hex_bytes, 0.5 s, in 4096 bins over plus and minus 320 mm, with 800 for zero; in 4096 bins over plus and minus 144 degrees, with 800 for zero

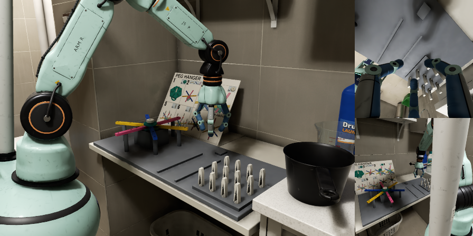R 105 316 946, -1 100 2, 77 2 -64, 52, tips 0 -34 146, 30 17 146, -29 17 147. Base. Camera 479, -1 28 96, 100 2 0

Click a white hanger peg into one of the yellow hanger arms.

7C297B94B7FD7FE870A2A800800800800800800800800800800800800
